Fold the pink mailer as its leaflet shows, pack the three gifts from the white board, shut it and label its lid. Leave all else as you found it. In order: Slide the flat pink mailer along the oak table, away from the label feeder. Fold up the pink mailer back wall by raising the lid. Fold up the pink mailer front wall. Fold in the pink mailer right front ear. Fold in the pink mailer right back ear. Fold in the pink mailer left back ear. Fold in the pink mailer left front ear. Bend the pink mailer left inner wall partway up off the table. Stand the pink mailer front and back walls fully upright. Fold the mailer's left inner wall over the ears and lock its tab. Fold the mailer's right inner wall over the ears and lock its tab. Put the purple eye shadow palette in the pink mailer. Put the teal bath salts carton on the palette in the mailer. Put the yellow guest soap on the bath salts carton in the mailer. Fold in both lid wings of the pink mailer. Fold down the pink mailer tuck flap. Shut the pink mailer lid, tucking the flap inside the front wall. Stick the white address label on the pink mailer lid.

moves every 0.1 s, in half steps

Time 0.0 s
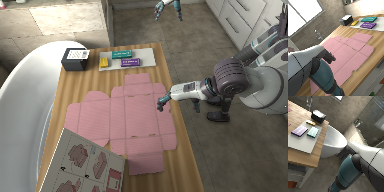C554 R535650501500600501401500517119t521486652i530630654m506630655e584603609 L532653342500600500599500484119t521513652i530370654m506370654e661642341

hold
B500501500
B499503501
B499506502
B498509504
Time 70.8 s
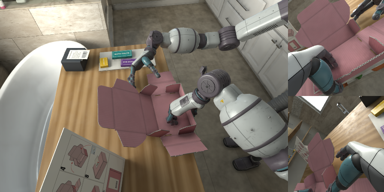C554 R499669390526518405408533481114t521491653i530625655m506625655e620665466 L540675343525597504596475515059t521482653i530404655m506401655e623635256

Lt500499500i501481499
R496502500500502500500 Li501480499
hold
hold
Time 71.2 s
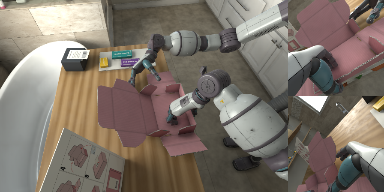C554 R499670387525516405408534482114t521491653i530625655m506625655e621666465 L540675344525597505595474515059t521482653i530402654m506402654e623635256

hold
R499506478 Li502481500
R504508458
R509510446 Lt501500500
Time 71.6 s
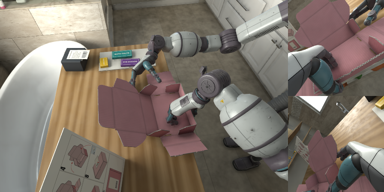C554 R500670383525516405408534481114t521491653i530625655m506625655e622667463 L540675344525597505595475516059t521482653i530402654m506402654e623635256

R511508453
R528504471
R545500490 Li501480500
R554494505498500508500i499500500 Lt499499499
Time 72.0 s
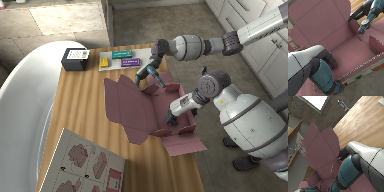C554 R506670377525517405408534482114t521491653i530625655m506625655e626670463 L540675343525597505595475515060t522483653i530402654m506402654e623635256

R554484507497500516500
R554486507495500520500
R552492507495498522500i500499500
R534504506495498520500
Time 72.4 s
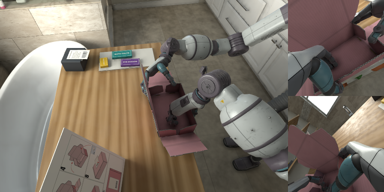C554 R517667378522517404404521481115t521491653i529626654m506626655e638675466 L540675344525597505596475515060t522483653i530402654m506402654e623635256

R514512503495500518500 Li501480500
R500518500495500516500m500498500 Lt499498501
R500522500497500514500
R500526500497500514500i500498500m500497500
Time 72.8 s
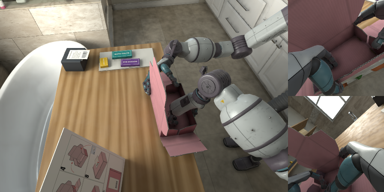C554 R519668379520517404402509481115t526491653i530626654m506626654e642678464 L540675344525597505596475515060t521482653i530402655m506402654e623635256

R500528500497500514500 L496522498
R500526500497500510500t489499499i500497501
R498522500500500506500t486498499
R498520500t484496498
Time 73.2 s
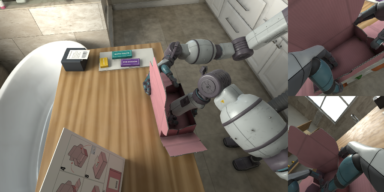C554 R519669379519517403402504481112t535494654i530627654m506626654e644679462 L540675343525597505596475515059t521481654i530402655m506402654e623635256

Rt482495498 Lt500501499
Rt480495498
Rt478494498i499496501 Lt500501500
Rt476494497m500498501
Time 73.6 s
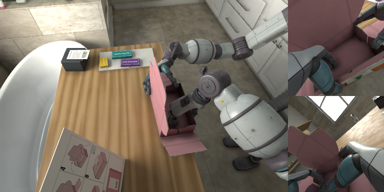C554 R519669379520517403402504481113t535492654i531626654m506625654e643679462 L540675343525597505596475515060t521482653i530402655m506402654e623635256

R498520498t475495497 Li500481499
R496520498t473495496 L498518498
Rt471495496i499497501 L500508498
Rt469495495 L500498498
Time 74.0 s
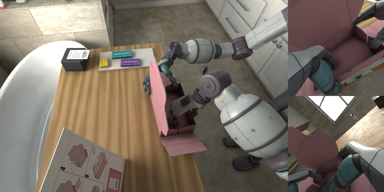C554 R519669379520517403402505481112t532492653i530624655m506624655e643679463 L541675344525597505595474515062t521482653i530398655m506402654e623635256

Rt467496495m500500499 L500490498i500485500
Rt467496494m500501499 L502476500i500493500
Rt466498494i499499500 L506454502i500505500
Rt466499494 L506438502i500515500
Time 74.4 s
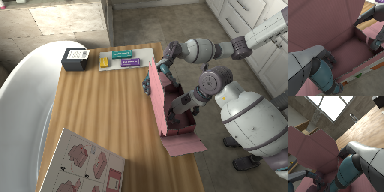C554 R518669379519517403402506481115t528488653i529624655m506624654e642679463 L542670343527596504595473516068t521482653i530385654m506402654e622634256

R504526500497498510500t466500494m500501500 L506436504i500516500
Ri501500500 L500436500502504500500t500497500i500499500m500503500e486470491
L494432492504510506500t500494500i500497500m500507500
Rt467500494i501500500 L489430483507518512500t500491500i500499500m500510500
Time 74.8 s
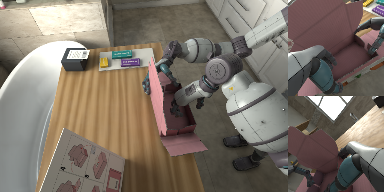C554 R518668379520517404402507481116t527489653i530624655m506625654e642678463 L543656343525597505596474512061t521480653i530393655m506404654e620628254

Rt467501494 L491438477511524517500t500490500i500507500m500511500
L494450470515528519500t500490500i500510500m500511500
Rt467501494 L494460458515528519500t500492500i500511500m500504500
L497472446515530521500t500497500i500511500m500504500
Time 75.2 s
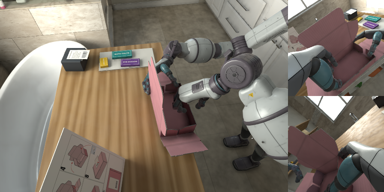C554 R519668379520517404402507481116t526489653i530625655m506625654e642678463 L541644337514599509599487493038t521469654i530403655m506417654e627625244

L499482438515530521500t500497500i500511500
Rt469501494 L502494432515528521500i500511500e588492427
L502496430517528521500t500497499i500501500
Rt470501495 L502500430517530521500t501487497i500505499m500504499
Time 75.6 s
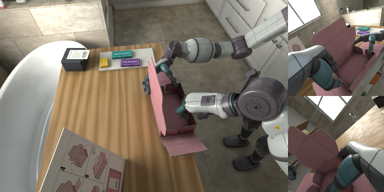C554 R518668379520517404402507481115t526489653i530625655m506625654e642678464 L541641325501599517596504472029t521466653i530415655m506418654e643623230

Rt472501495 L502504430515530519500t500500499i500502500m500500501
L500506430515530519500t500499500i500503500m500501500
Rt473501495 L500506430515528521500t500507502i500502501m500498501
Rt474501496i500499501 L498504430515528521500i500502500m500499500
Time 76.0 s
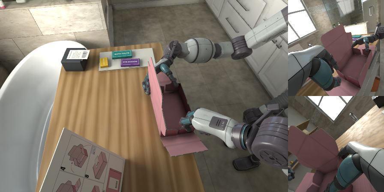C554 R518669379520517404402507481115t527490653i530625654m506625654e642678463 L542641311492596527586521454025t521463653i530417655m506419654e659621221

Rt474500496 L498504432515528521500
Rt475501496 L496506432515530519500
Rt476501497 L496510432515530521500
Rt477502497 L496516432515530521500
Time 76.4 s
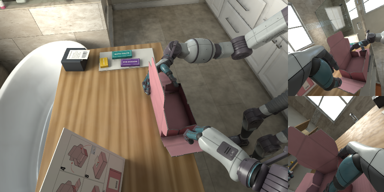C554 R518669379520517404402507481115t528490653i530627655m506625654e642679463 L542641298484591539571538441027t522466654i530418654m506419655e669621218

Rt478502497 L498526436515530521500
Rt479503498 L497538442515530519500
Rt481502498i499497500 L497548450515530519500
Rt481503499 L496558460513530521500
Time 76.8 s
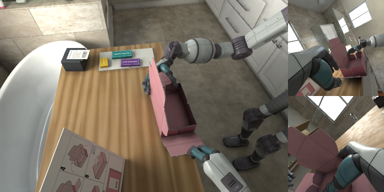C554 R519669379520517404402506481113t530492653i530626655m506625654e643679463 L542646286480583552552554433027t522466654i530418654m506419655e672631222

Rt482504499 L496566470513530521500
Rt481505500i500498499 L493570482513530519500e463550546
Rt483505500 L490570493513530519500
Rt482505500i500499498 L487570517509526517500
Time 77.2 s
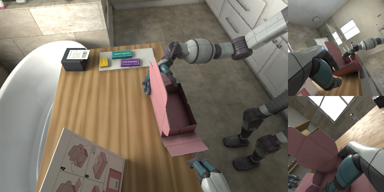C554 R519669379520517404402505481110t533493654i530623655m506625654e643679463 L541658281479575563529566431027t522466654i530418654m506419655e666642231

Rt480504499i500501498 L483572549505518510500
L485560557
Rt478503499i499500500 L490534537498504500500
Ri499499501
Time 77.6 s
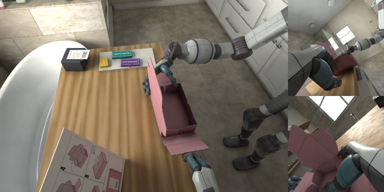C554 R519670379520517404402505480111t534494653i530625653m506626654e643679462 L539669290481572567520570431027t522466654i530418654m506419655e660648239

Ri500499502
Rt477504499i500498502
hold
Rt476504499i500497501m500499500
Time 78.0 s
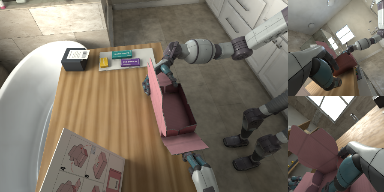C554 R519669379520517403402505481111t533495653i529626654m506626654e643679463 L539669290481572567519569431027t522466654i530418654m506419655e660648239

Ri500497501
Rt475504499 L500504500
Ri500497501
Rt475504499
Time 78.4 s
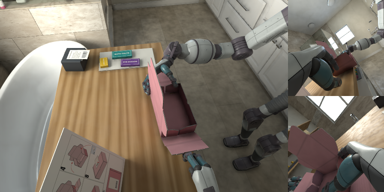C554 R519669379520517403402505481111t533494653i529626654m506626654e643679463 L539669290481572567520569430027t522466654i530418654m506419655e660648239

Rt474504499i501496501
R500520498
Rt474505498 L496500506
Rt473505498 L494482528e498496498
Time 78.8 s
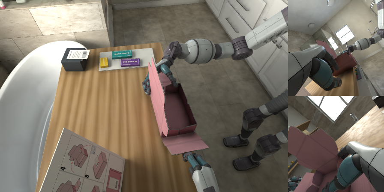C554 R519669379520517403402506481111t532494654i530624655m506625654e643679463 L539669290481572567520569430027t522466654i530418654m506419655e660648239

L493464554e498496498
Rt473505498i500499501 L492456570500498500500e498498500
Rt472505498 L492462576e496504506
Rt472505498 L488470577e487508511
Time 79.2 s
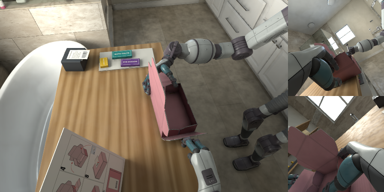C554 R519669379520517403402506481111t531494654i530626655m506625654e643679463 L538661302481572566520569430027t522466654i530418654m506419655e659648239

Rt472505498 L484482579m500499500e481510519
Rt471505497 L481496583498500498500e477510523
Ri501498500 L481504583494500498500e473506523
Rt471506497 L488518569486502495500e471496512
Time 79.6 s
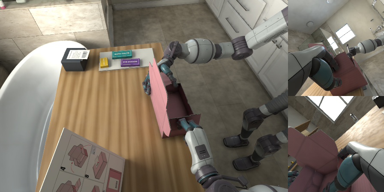C554 R519669379520517403402506481110t530494654i530625655m506625654e643679463 L535659319481574565521567429027t522466654i530419654m506418654e654649243

Ri501499500 L495524552478506495500
Ri501499499 L500524534472504496500i500496501
Rt471506498i500499499 L503520522468502500500
Ri500500498 L503514512466498502500i500496501
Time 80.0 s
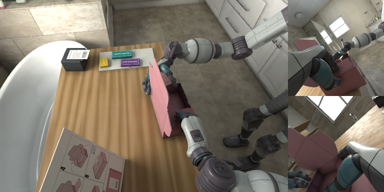C554 R519669379520517403402506481111t529493653i530624655m506625654e643679463 L535662326484584552520554418028t522466654i530418654m506418654e650645242

L501514510466498502500i500499501
Rt470507497i500502497 L501516510464498500500
L501518512464500500500i500501500m500501501
Ri500502499 L499520510464500500500i500502499
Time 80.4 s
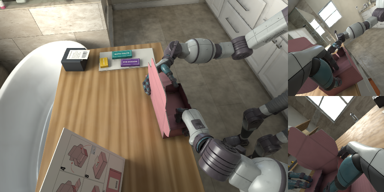C554 R519669379520517404402506481111t529495654i530626653m506626654e643679463 L536664327482594530521533408028t522466654i530417655m506418654e646638238

Ri500501501 L500518508464500500500e472466492
Rt470506497i500500502 L500518508464500502500e470466496
Ri500498502m500498501 L500520508464502502500
Rt469506497 L500524506466502504500
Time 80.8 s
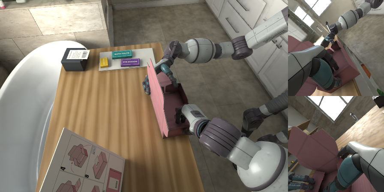C554 R519669379520517404402506481113t528494654i530628654m506627654e643679463 L537667328481598507520511403028t522466654i530418654m506418655e640632238

L502524506466502504500
Ri500497501m500498500 L502526504466504506500
Rt469507496m500498500 L502524506467504508500
Rm500497500 L502532504481504517500i501501500
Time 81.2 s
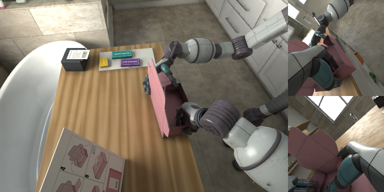C554 R519669379520517403402506481112t528493654i530626654m506626655e643679463 L538671329476596485518489402028t522466654i530418654m506419655e636630239

L502536502497502524500t500497499i500499500m500503499
Ri499498501 L502528492505502518500t500498499m500506499
L501512490506502508500
L497502488504500502500m501500500
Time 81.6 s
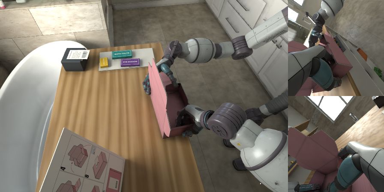C554 R519668379520517404402507481111t527494654i529626655m506625655e643678463 L538675328465592485518491402025t522465653i530416654m506421655e641632237

Rt471506497i500497501 L495502490506500500500t501489497i500507498m500503498
L497502490512500501500t502478494i500514496m500507497
Ri500498500m500499500 L496502492516500503500t503472490i500519494m500510495
Rt471507497 L498504494520500503500t502478492m500508497
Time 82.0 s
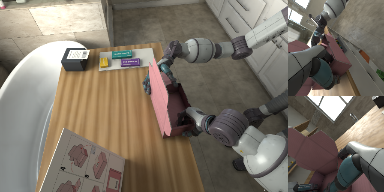C554 R519669379520517403402506481111t528493654i529625655m506624655e643678463 L538675326464593491518497402008t522454650i530425652m506426653e645633235

Ri500500499 L496502498522500503500t502483494i500509497m500506498
Ri501499499m500501500 L496502502522500503500t502483494i499508498
Ri501500498 L496502500520500503500
Ri501501498 L496502500520500503500t502480493i500510497m501507498
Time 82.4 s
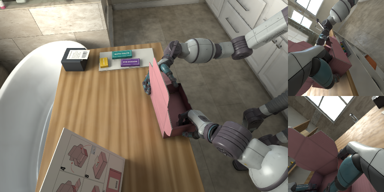C554 R519669379520517403402506481111t528493654i530624655m506624655e643679463 L538675326461592504518511402004t522452650i529428652m506427653e651635233

Rt470507497i501503497m500501500 L496502500520500503500i500511497m501508498
L494502502514500503500t503480492m501509497
Ri500501501 Lt503480492i499512496m500510496
Lt503479492i500513495m500511496
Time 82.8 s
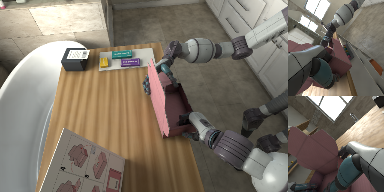C554 R519668379520517404402506481112t528494654i531627653m506626655e643678463 L538675326460591512518520404004t521451650i530428653m506427654e654636232

L496502506
Rt469507496m500499500
Ri499498501
hold
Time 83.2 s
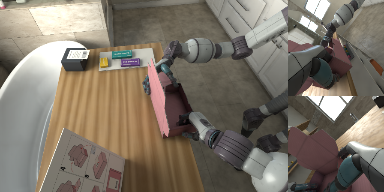C554 R519668379520517404402506481112t527494654i530627654m506626655e643678463 L538675326460591511518520404003t521452651i530429653m506427654e654636232

R496522498500498504500
R488512493502496494500i500497501m500498500
R482502491503496488500i500497501
R478494491503496484500i500497500m500499500 Lt504477491m501510495
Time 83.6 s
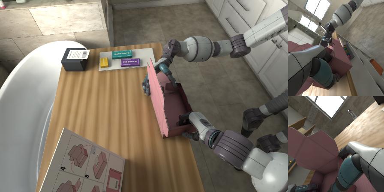C554 R518667378522518404403515480110t513495652i530625655m506624654e639676465 L538675326460591511518520404003t521452651i530429653m506427654e654636232

R479492511501498486500t485506498m500501500 L496502504500500500500
R479496545t493504499 L496502504494500498500e490490499
R480500575t500502501i500501500 L498504502490500497500
R481500587i500502500 L500506504488500497500
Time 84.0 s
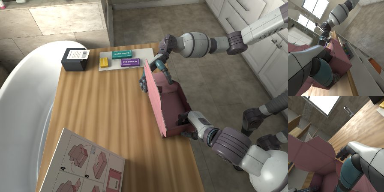C554 R514666385524517404405522480104t501500651i530623655m506625655e635673469 L537675326460591508518517403003t522451651i530428653m506427654e652635232

R481502585500498502500t503499501i500502500 L502510504488500497500t503482493i499511496
R481502583t506499501 L502510504488500497500t503479491i499513495m500511495
R492498570504494506500t516499502i500497500m500497500 L500512502488500497500
R513492549509486517500t517499502i500496500m500495500 L500514502486500495500
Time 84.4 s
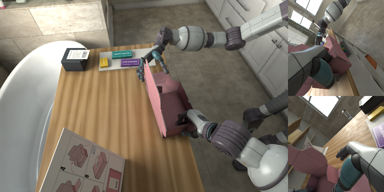C554 R511665402526518405404520478105t508499653i530624655m506625654e634669475 L538675327461592501518508402003t522451651i530428653m506428654e649634233

R528486530515480523500t513500501i500496500
R535484524517476527500i500497500m500495500 L500516500494498498500
R535484522517474527500t502501499i500496500m500495500
R535484522517474527500t501502500m500495500
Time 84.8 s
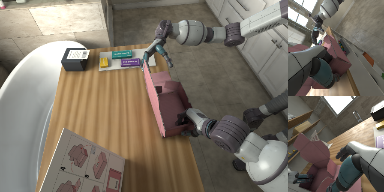C554 R518663408535533412407506465099t521499654i529619655m506618654e633666480 L538675327462592496518504402003t522452651i530428653m506428653e647633234

R535482518517476527500t500503500i500497500m500495500
R538480508515476525500t500504500i500497500m500495500
R537480492515474525500i500497500m500495500
R531482476517474527500t500503500i500497500m500495500
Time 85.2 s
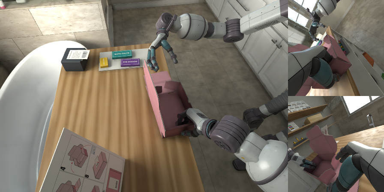C554 R526659410541549423414494450090t521503654i529615655m506612654e633663485 L538675327462592496518504402003t522452651i530428653m506429653e647633234

R522484461517476527500t500503500i500497500m500495500
R513488455517476527500t500504500i500497500m500495500
R507488450515476525500i500497500m500495500
R503490448515476525500t500503500i500497500m500495500
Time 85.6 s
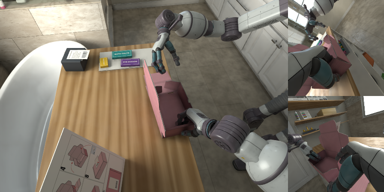C554 R529657402542565437426485435082t521507653i529611655m506606654e627660484 L538675327462592496518504402003t522452651i530428653m506429653e647633234

R503492446517476527500t500503500i501497500m500495500
R503492448517476527500t500504500i501497500m500495500
R503492448517476527500i500497500m500495500
R503490448515476527500t500504500i500496500m500495500
